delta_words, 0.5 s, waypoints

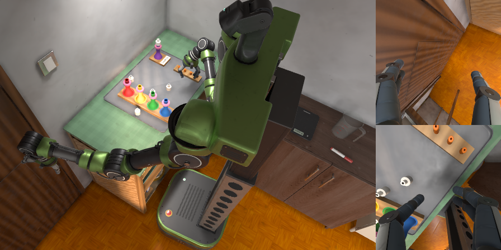R 115 1190 1113, -1 100 -1, 99 1 14, 56, tips 0 -37 146, 12 36 147, -12 36 147. L -551 1180 498, -47 88 9, 86 48 -17, 126, tips 0 75 145, 12 -74 147, -12 -74 147. Base. Camera 1325, 8 84 54, 100 -9 0

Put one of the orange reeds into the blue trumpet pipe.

R right 57 down 57 away 91 tipaway 1 cw 10 open 1t500500500i500500500m500500500 L right 0 tipaway 0 B500500500
